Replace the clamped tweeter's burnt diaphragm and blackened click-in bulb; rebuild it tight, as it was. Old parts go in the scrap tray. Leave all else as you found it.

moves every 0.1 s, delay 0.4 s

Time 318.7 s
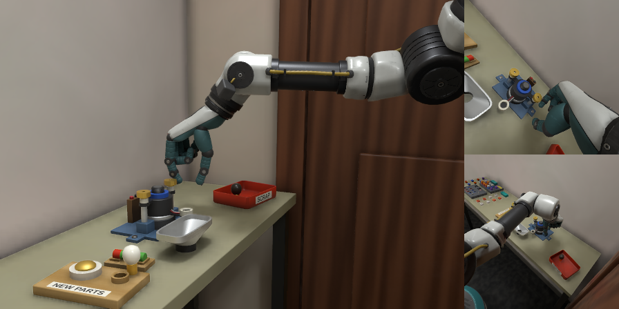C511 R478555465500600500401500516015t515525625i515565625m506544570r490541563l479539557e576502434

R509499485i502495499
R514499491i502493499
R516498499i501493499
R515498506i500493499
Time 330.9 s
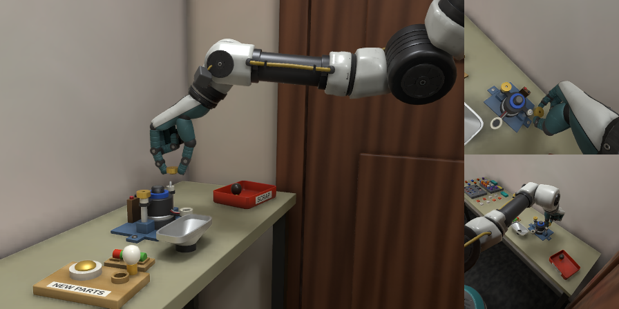C511 R473549467500600500404500528009t515529624i515562626m507545563r490543556l478542551e572501433

R506520515501518500500
R504525510501519500500
R502527505500519500500
R502528501500518500500
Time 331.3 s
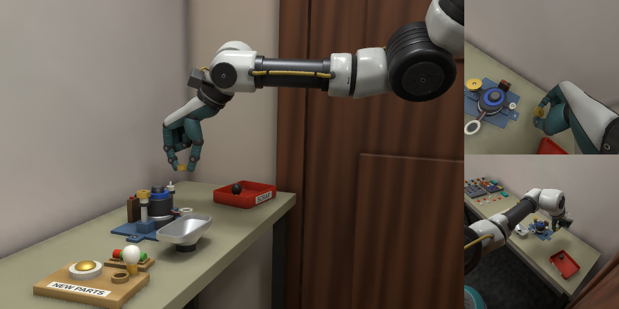C511 R477552478500600500415500553009t515529624i515562626m507545563r490543556l478542551e572501433

R501525499501516500500
R501522498501513500500
R501515498
R501508499500502500500
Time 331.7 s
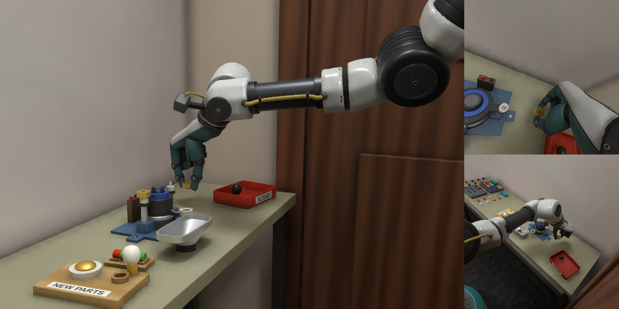C511 R478564481500600499432501573009t515529624i515562626m507545563r490543556l478542551e566503426

R501502499
hold
hold
Rt501510497i501491497
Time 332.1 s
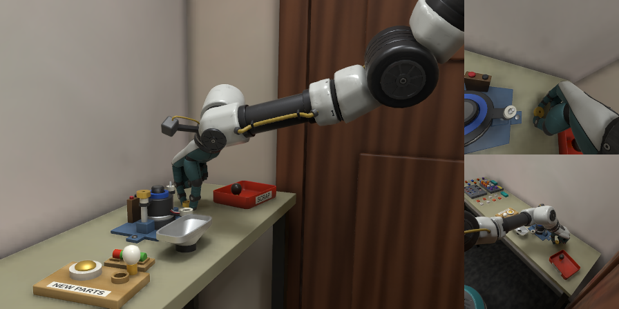C511 R478571481500600500441500581010t515529624i515561625m507545563r490543556l478542551e560502422

Rt500503499i500497499
R501500498t500499500i500501500
Rt500497500i500504500
Rt500496500i499506500
R502499498500500500500t501495500i500509500m500498503r500498504l500498504
